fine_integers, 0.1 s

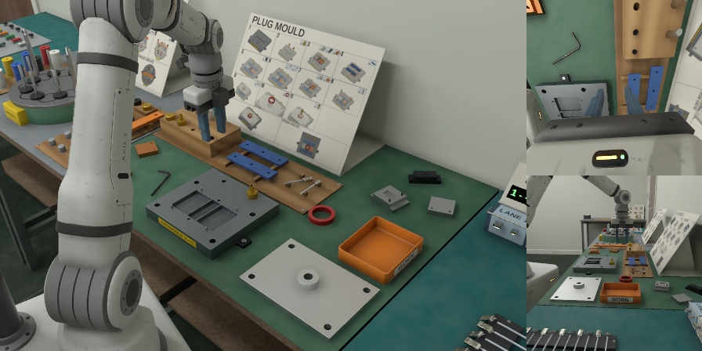R 450 369 111, 1 0 -100, 96 28 0, 37. Camera -23 -626 729, 43 71 -56, 84 -54 -4
45039,36889,11115,18861,25026,3,3738

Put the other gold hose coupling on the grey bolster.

45100,42325,10991,13247,28403,27,3738
